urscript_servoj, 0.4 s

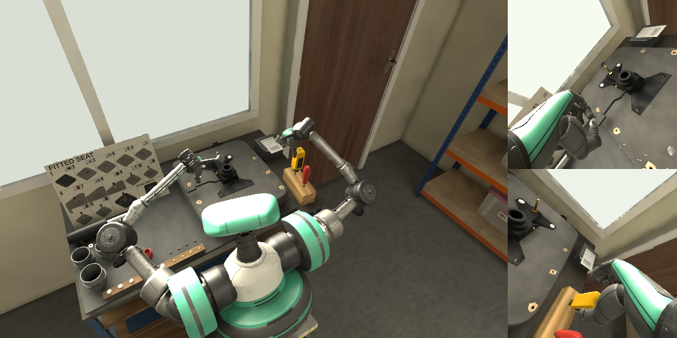R joints 107 86 -51 112 -102 96 -155, 491 -430 1015, -2 -14 -99, 99 -14 0, 62, tips 15 9 124, 21 85 126, 4 86 125, -12 86 122, -28 87 110. L joints 121 26 -71 101 74 -91 53, 544 -18 1006, 1 1 -100, -94 34 -1, 5, tips 18 -32 107, 18 -60 108, 6 -44 64, -10 -42 57, -22 -41 52. Torso joints 108. Base. Camera -295 251 1914, 60 -38 -71, -52 -85 2
servoj([1.8626, 1.5089, -0.8977, 1.9488, -1.7848, 1.6777, -2.6997]) # right
rq_move(90) # right
set_thumb([0.015, 0.009, 0.124]) # right
set_index([0.021, 0.085, 0.126]) # right
set_middle([0.004, 0.086, 0.125]) # right
set_ring([-0.012, 0.086, 0.122]) # right
set_little([-0.028, 0.087, 0.110]) # right
servoj([2.1080, 0.4458, -1.2321, 1.7562, 1.2904, -1.5927, 0.9284]) # left
rq_move(241) # left
set_thumb([0.018, -0.032, 0.107]) # left
set_index([0.018, -0.060, 0.108]) # left
set_middle([0.006, -0.044, 0.064]) # left
set_ring([-0.010, -0.042, 0.057]) # left
set_little([-0.022, -0.041, 0.052]) # left
set_torso([0.108])
set_base([0.000, 0.000, 0.0000])

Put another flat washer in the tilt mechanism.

servoj([1.8641, 1.5082, -0.8966, 1.9478, -1.7841, 1.6792, -2.7003]) # right
set_thumb([0.015, 0.008, 0.124]) # right
set_little([-0.028, 0.090, 0.109]) # right
servoj([2.0301, 0.4001, -1.2566, 1.7301, 1.2987, -1.4098, 0.6877]) # left
rq_move(255) # left
set_thumb([0.018, -0.035, 0.105]) # left
set_index([0.019, -0.056, 0.107]) # left
set_little([-0.021, -0.041, 0.053]) # left
set_base([0.000, 0.000, 0.0003])
